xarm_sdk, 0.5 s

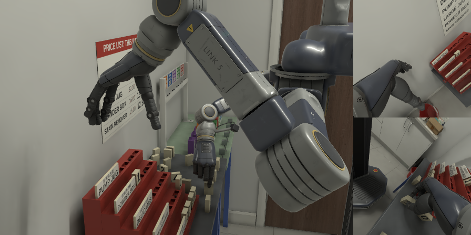R 359 -72 47, 0 0 -100, -32 95 0, 4, tips 15 34 125, 15 61 126, 6 44 74, -10 40 66, -21 39 59. L 373 418 411, 0 0 -100, -100 0 0, 96, tips 15 12 123, 21 -106 124, 4 -106 125, -13 -107 122, -28 -104 102. Base. Camera 44 961 610, 37 -88 -30, -92 -39 0
right.set_servo_cartesian([359.0, -72.1, 46.9, 180.0, -0.2, -161.6])
right.set_gripper_position(32)
right.move_thumb(14.9, 33.9, 124.7)
right.move_index(15.5, 61.1, 125.7)
right.move_middle(5.9, 43.9, 74.0)
right.move_ring(-9.5, 40.3, 65.5)
right.move_little(-21.4, 39.2, 59.5)
left.set_servo_cartesian([373.2, 417.9, 411.4, 179.8, -0.2, -89.9])
left.set_gripper_position(850)
left.move_thumb(15.1, 12.0, 123.1)
left.move_index(21.1, -105.7, 124.2)
left.move_middle(4.0, -106.2, 125.3)
left.move_ring(-12.5, -106.9, 121.5)
left.move_little(-28.1, -104.4, 102.2)
base.move(0.0, 0.0, 0.0)

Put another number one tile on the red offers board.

right.set_servo_cartesian([364.9, -43.8, 107.8, 179.8, -1.2, -176.1])
right.set_gripper_position(0)
right.move_thumb(15.9, 41.7, 122.4)
right.move_index(16.5, 53.2, 123.4)
right.move_middle(5.9, 44.0, 69.3)
right.move_ring(-10.4, 40.3, 60.3)
right.move_little(-20.8, 39.3, 55.1)
left.set_servo_cartesian([373.4, 417.9, 411.3, 179.9, -0.1, -89.9])
base.move(0.0, -0.1, 0.0)
